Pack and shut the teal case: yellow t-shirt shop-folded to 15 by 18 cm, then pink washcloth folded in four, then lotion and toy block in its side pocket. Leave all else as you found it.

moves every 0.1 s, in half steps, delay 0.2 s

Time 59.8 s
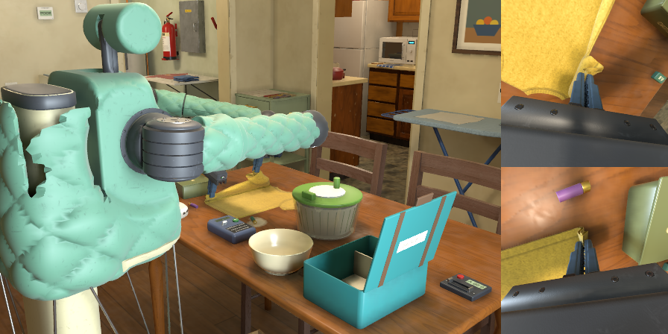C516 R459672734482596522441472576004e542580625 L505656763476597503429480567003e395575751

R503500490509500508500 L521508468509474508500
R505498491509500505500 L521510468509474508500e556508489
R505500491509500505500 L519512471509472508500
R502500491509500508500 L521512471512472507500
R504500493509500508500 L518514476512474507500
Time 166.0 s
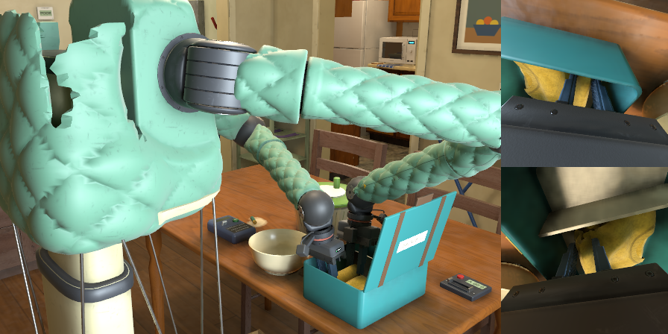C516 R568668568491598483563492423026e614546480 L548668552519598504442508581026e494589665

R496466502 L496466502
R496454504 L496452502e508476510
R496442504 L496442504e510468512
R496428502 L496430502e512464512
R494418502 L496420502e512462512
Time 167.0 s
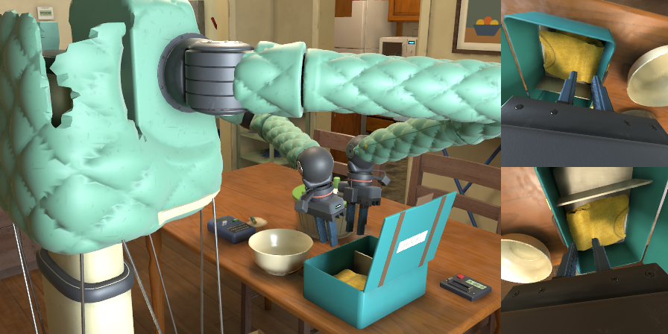C516 R566636569492598483563492423026e615530473 L547636554519598504442508581026e498573671

R492468508 L494466506e500482510
R496484502 L494484502
R496492500 L496494500
hold
hold
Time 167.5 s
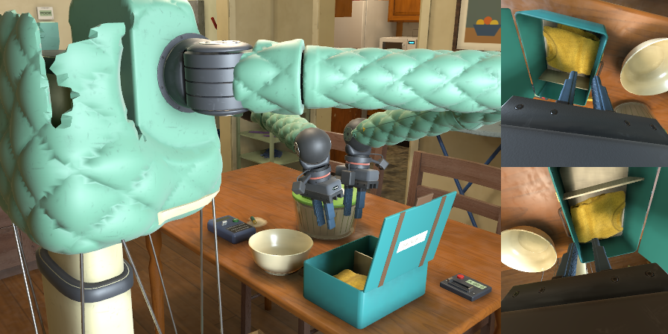C516 R565629571491598483563492423026e615527473 L545629556519598504442508581026e498569673

hold
hold
R500486508502496498500 L486490518498498502500
R504474516506492498500 L473484537498496506503
R507460526510488496500 L459476561498496510500
R509452532514486494503e500476500 L448472577498496514500e436480569
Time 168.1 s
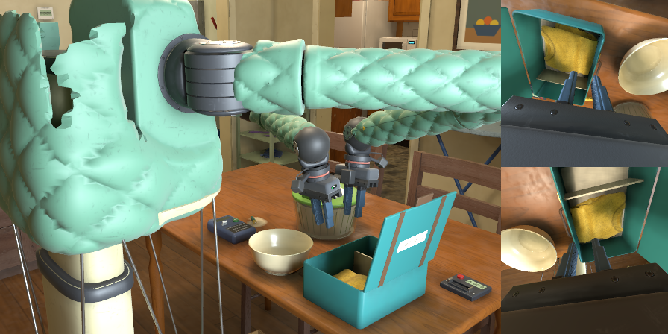C516 R566627572492598484565493425026e615526474 L543628559517598503441508580026e495568677

R509450534514484494500 L444472583496496514500e426476572
R509454532514482494500 L444474585496494516500e422474570
R509460530514482494500 L444480587498494516500
R505468528514484496500 L444488585498494514500
R503476528508484498500 L444494585498498510500
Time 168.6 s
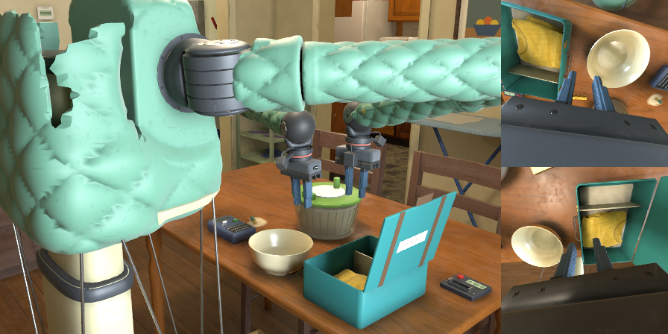C516 R569616581498600496576499435029e615520473 L530622581504600501437502578029e476562695

R501480526502482498500 L446496587e401478558
R501482528500482498500 L446498589e397474556
R499484526500482500500 L446498587e393478549
R499484524500482500500 L446498587e389480543
R499484522500482500500 L446500589e385476539
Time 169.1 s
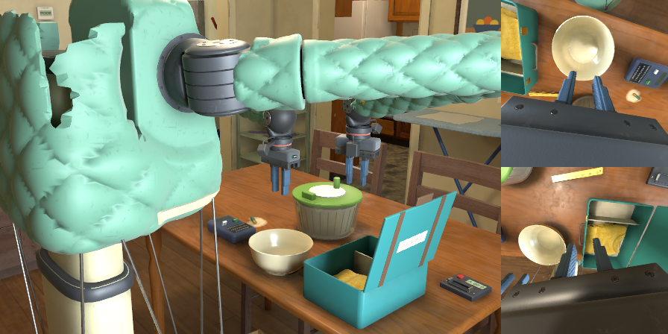C516 R570611588500600500585500447029e615518477 L516621604500600499436501577029e449557710

R499486522500484500500 L448500585e387478531
R499488524502482500500 L448500585e383476527
R497488524502482500500 L448502587e381476521
R495490522500482500500 L448504587e382480515
R495490522500482500500 L446506589e382478509
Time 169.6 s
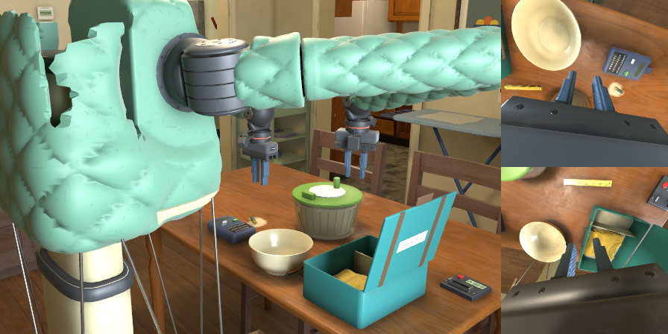C516 R570608594499600500592501462029e616516482 L502622627500600499436501577029e418551718

R495490522500482498500 L446506589e386476503
R496490520500484498500 L446506589e388476497
R496492518500484500500 L448508587e394478494
R496496516500484500500 L454510577e412484490
R496498512500486500500 L460508567e426484490
